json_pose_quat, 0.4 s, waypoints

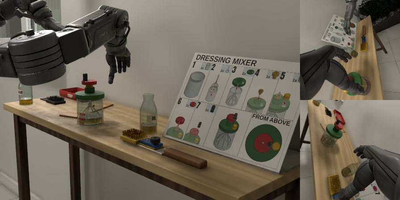R 445 -318 209, 7 7 -100, 70 71 10, 81, tips 13 -25 94, 17 104 95, 3 104 96, -11 105 93, -24 99 76. L 415 -57 266, 4 -3 -100, -50 86 -5, 70, tips 12 2 105, 20 -81 105, 5 -81 105, -9 -34 55, -18 -32 50. Base. Camera -256 -1255 394, 65 73 -21, 74 -67 1
{"right": {"position": [0.445, -0.318, 0.209], "rotation": [0.019, 0.380, 0.924, 0.044], "gripper": 0.081, "thumb": [0.013, -0.025, 0.094], "index": [0.017, 0.104, 0.095], "middle": [0.003, 0.104, 0.096], "ring": [-0.011, 0.105, 0.093], "little": [-0.024, 0.099, 0.076]}, "left": {"position": [0.415, -0.057, 0.266], "rotation": [0.015, -0.259, 0.965, -0.020], "gripper": 0.070, "thumb": [0.012, 0.002, 0.105], "index": [0.020, -0.081, 0.105], "middle": [0.005, -0.081, 0.105], "ring": [-0.009, -0.034, 0.055], "little": [-0.018, -0.032, 0.050]}, "base": [0.000, 0.000, 0.000]}

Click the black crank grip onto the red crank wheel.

{"right": {"position": [0.446, -0.319, 0.209], "rotation": [0.021, 0.383, 0.922, 0.041], "index": [0.018, 0.104, 0.095], "little": [-0.024, 0.100, 0.075]}, "left": {"position": [0.413, -0.057, 0.267], "rotation": [0.016, -0.258, 0.966, -0.015]}, "base": [0.000, 0.000, -0.001]}
